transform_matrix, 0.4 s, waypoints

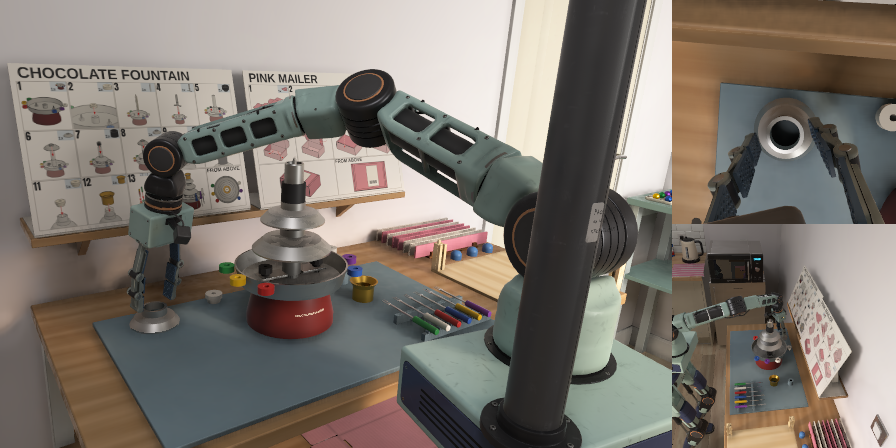R 614 381 910, 17 10 -98, 51 -86 0, 62. Base. Camera -390 497 1358, 86 -42 -29, -42 -90 5
matrix: 0.843 0.510 0.170 0.614 0.499 -0.860 0.103 0.381 0.199 -0.002 -0.980 0.910; gripper: 0.062
base: 0.000 0.000 0.000

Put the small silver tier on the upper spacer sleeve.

matrix: 0.843 0.510 0.172 0.617 0.500 -0.860 0.104 0.383 0.201 -0.002 -0.980 0.896
